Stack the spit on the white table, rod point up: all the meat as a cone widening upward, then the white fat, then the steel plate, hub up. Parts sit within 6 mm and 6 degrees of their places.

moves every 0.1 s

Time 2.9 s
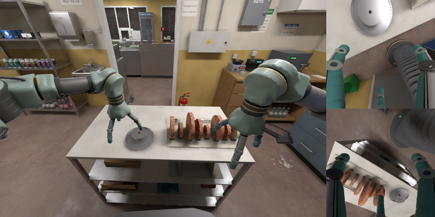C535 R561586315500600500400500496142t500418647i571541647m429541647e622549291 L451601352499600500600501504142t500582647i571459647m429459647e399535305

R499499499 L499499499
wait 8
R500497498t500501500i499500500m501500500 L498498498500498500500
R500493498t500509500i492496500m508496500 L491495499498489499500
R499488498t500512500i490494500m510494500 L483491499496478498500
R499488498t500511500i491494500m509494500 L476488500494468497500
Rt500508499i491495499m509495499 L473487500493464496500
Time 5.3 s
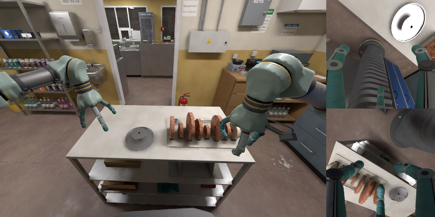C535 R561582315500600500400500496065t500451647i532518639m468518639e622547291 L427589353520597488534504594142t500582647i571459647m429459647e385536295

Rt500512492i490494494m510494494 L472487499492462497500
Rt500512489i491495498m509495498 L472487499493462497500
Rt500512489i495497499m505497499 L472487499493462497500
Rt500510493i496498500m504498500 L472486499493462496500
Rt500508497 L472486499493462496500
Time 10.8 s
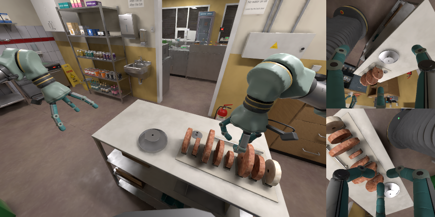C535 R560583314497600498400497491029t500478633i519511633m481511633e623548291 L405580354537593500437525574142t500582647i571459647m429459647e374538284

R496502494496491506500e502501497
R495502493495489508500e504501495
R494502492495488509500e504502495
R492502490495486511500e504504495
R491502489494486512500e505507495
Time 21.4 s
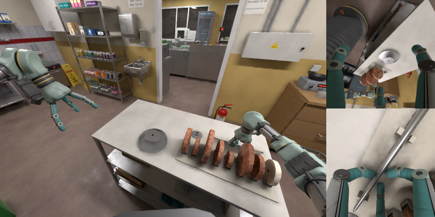C535 R617657368503600506457507410025t500480633i518510633m482510633e612591294 L405580353537593500437525574142t500582647i571459647m429459647e373538284

Rt500504500
Rt500499500i495497500m505497500
Ri495497500m505497500
hold
Ri495497500m505497500
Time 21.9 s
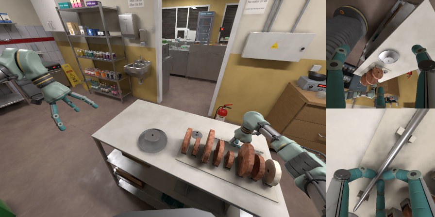C535 R617657368503600506457507410015t500480633i511506633m489506633e612591294 L405580353537593500437525574142t500582647i571459647m429459647e373538284

Ri495497500m505497500
Ri495497500m505497500
Ri495497499m505497499
Rt500504499i497498498m503498498
Rt500507497i493496494m507496494
Rt500510495i490494491m510494491
R500499499t500510495i489493490m511493490
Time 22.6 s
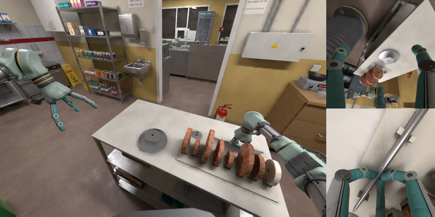C535 R617657368503600506457507410006t500482632i507504633m493504633e612591294 L405580354537593500437525574142t500582647i571459647m429459647e373538284

R500497499
R500493499i488493490
R500491500
R500491500m512493490
hold
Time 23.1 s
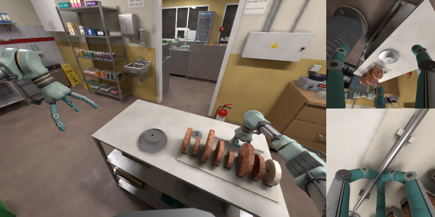C535 R617655368503600506457507410005t500483632i505505633m494505633e612590294 L405580353537593500437525574142t500582647i571459647m429459647e373538284

Ri490492491
hold
R499497498
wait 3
R500486498
R500473498
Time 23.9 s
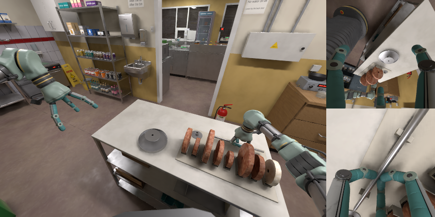C535 R617654368503600506457507410005t500483632i505505633m494505633e613590293 L405580353537593500437525574142t500582647i571459647m429459647e373538284

R499456498
R499443497
R498434496
R498429496
R499428496
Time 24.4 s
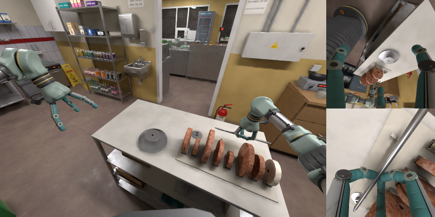C535 R616632367503600507457507410005t500483632i505505633m494505633e617581293 L405580353537593500437525574142t500582647i571459647m429459647e373538284

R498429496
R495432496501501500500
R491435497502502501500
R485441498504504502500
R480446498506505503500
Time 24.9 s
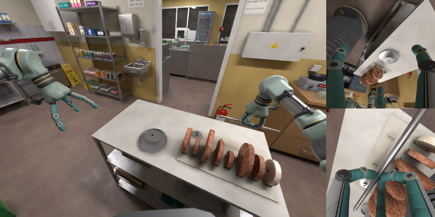C535 R614608367502600509454509411005t500483632i505505633m494505633e620569294 L405580353537593500437525574142t500582647i571459647m429459647e373538284

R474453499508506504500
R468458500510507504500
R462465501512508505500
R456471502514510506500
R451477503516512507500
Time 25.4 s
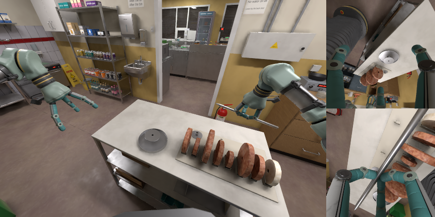C535 R600594368498597524445519419005t500483633i505505633m494505633e621564293 L405580353537593500437525574142t500582647i571459647m429459647e373538284

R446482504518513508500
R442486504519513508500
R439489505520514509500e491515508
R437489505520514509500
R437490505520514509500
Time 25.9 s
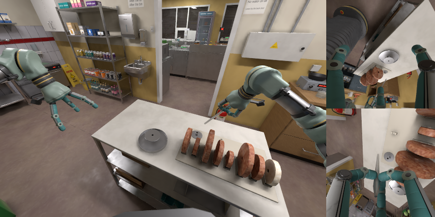C535 R578589372495588548429531437001t500486631i505498630m495504632e620567293 L405580353537593500437525574142t500582647i571459647m429459647e373538284

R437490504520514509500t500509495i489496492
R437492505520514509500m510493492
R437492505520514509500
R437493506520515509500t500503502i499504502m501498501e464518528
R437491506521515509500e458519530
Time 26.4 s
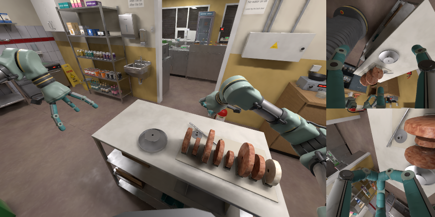C535 R554586376498572570415536461000t500488632i505499632m495504633e612572301 L405580354537593500437525574142t500582647i571459647m429459647e373538284

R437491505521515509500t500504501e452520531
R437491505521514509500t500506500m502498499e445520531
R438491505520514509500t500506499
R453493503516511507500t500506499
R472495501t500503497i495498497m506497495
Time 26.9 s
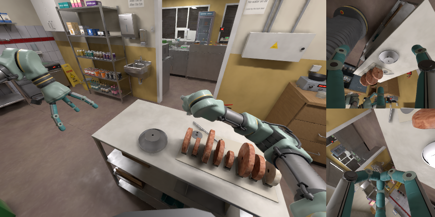C535 R532583379506552585407533486000t500492634i506503634m493504635e593579312 L406580353537593500437525574142t500582647i571459647m429459647e374538284

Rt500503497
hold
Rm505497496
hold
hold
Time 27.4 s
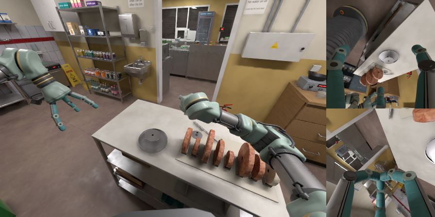C535 R531582379506550587406533488000t500492633i506503633m494504634e590580314 L406579353537593500437525574142t500582647i571459647m429459647e374538284

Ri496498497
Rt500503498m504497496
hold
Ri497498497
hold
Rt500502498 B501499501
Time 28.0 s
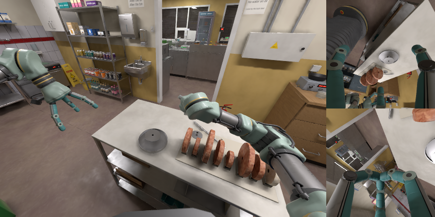C535 R531582379506550586406533488000t500492633i506503633m493503634e590580314 L406580353537593500437525574142t500582647i571459647m429459647e374538284

B507491505
Rm504497497 B516479512
Ri497498498 B524468518
Rm503497497 B527464520
B524468517
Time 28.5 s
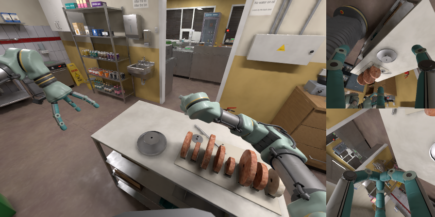C535 R532582380506550586406533488000t500491633i506502632m493503634e592580314 L407580355537593500437525574142t500582647i571459647m429459647e376538286

B515480511
hold
Ri498498498
hold
hold
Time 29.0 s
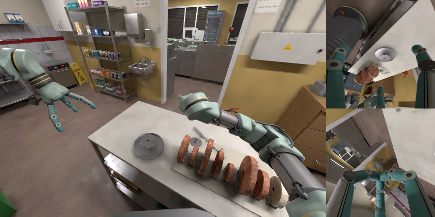C535 R530581378506549587406533488000t500491633i506502632m493503634e590580314 L405579352538593501437525574142t500582647i571459647m429459647e373538283

hold
hold
hold
hold
Rt500502498
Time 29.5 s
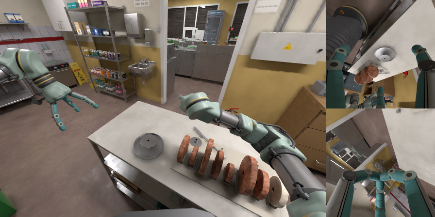C535 R531583379506550586406532488000t500491633i506502632m493503633e589580313 L405580353537593500437525574142t500582647i571459647m429459647e373538283

hold
hold
hold
hold
R514509500492499500500m502498497
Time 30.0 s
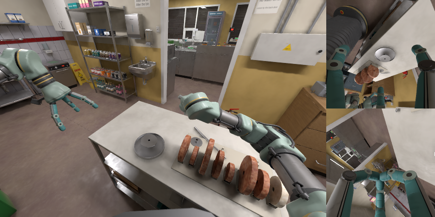C535 R531582379506550586406533488000t500491633i506502632m493503633e590580314 L406580354537593500437525574142t500582647i571459647m429459647e374538284

R524518501485498500500t500498499i503502499m497501498
R533526502478497500500t500490500i511506500m489505499
R537529502476497500500t500486502i516509501m485508500
R538531503475497500500t500489500i513507501m488507501
R539531503474497500500t500494500
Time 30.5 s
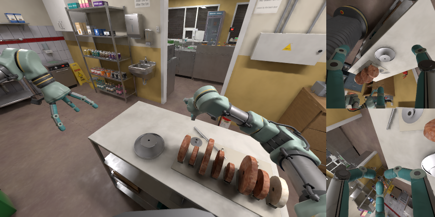C535 R541592380504570572407529477026t500479634i519509632m481509632e598578310 L406580353537593500437525574142t500582647i571459647m429459647e374538284

R539532504474497500500i502502500m498502500
R538532503474497500500m500501500
R538532503474497500500t500501500
R538532503474497500500t500501500i499500500m501500500
R538532504475497500500m501500500
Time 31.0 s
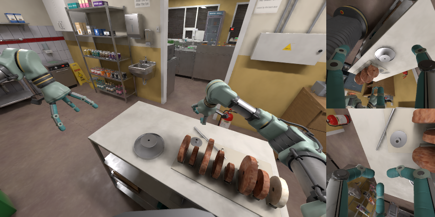C535 R555606380502590544408518466030t500477633i521511632m479511633e602576308 L406580353537593500437525574142t500582647i571459647m429459647e374538284

R538533504475497500500
R537533504475497500500i499500500m501500500
R536534504476497500500
R531537503479498500500
R526541502482498500500
